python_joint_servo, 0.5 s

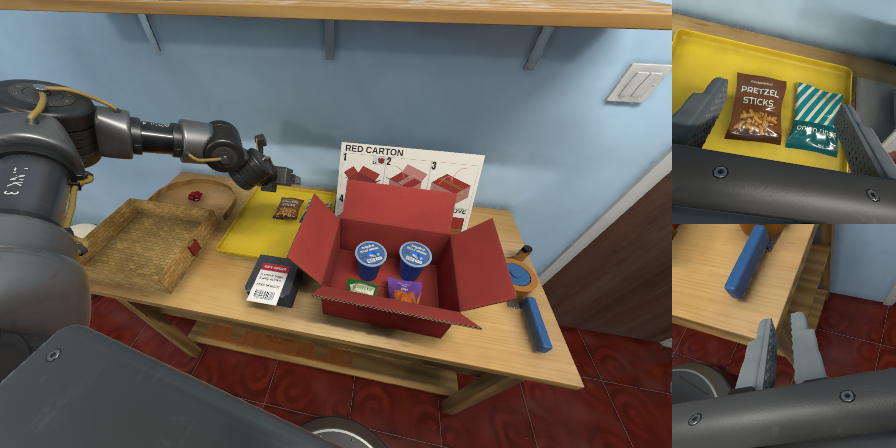R joints 39 100 -78 112 -4 16 -111, 422 -507 144, 63 46 -62, 59 -81 0, 14. L joints 104 51 -123 102 -36 -37 -41, 676 397 191, 75 11 -65, 15 -99 0, 89. Torso joints 756. Base. Head 20 46. Camera 126 27 653, 66 23 -72, 34 -94 0
right.servo_j([0.683, 1.739, -1.360, 1.947, -0.068, 0.274, -1.937])
right.gripper.move(0.014)
left.servo_j([1.810, 0.888, -2.155, 1.783, -0.630, -0.644, -0.722])
left.gripper.move(0.089)
torso.move(0.756)
base.move(0.000, 0.000, 0.000)
head.move(0.343, 0.801)

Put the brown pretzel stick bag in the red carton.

right.servo_j([0.683, 1.737, -1.364, 1.946, -0.065, 0.274, -1.938])
left.servo_j([1.517, 0.821, -2.158, 1.465, -0.221, -0.597, -0.981])
torso.move(0.757)
head.move(0.340, 0.799)
